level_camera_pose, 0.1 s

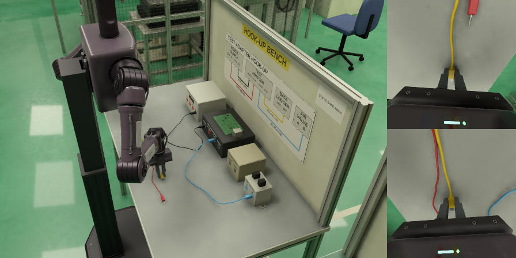R -145 1223 1223, 8 98 -19, 93 0 37, 14. L -384 1221 1773, -8 98 19, -92 1 -39, 14. Base. Camera 1237, 0 61 79, 100 0 0
R464806556508598481593500537014 L404805693492598519408501461014 B500500500

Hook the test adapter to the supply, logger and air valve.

R463803556508598481592500539000 L404803693493598519407501463000
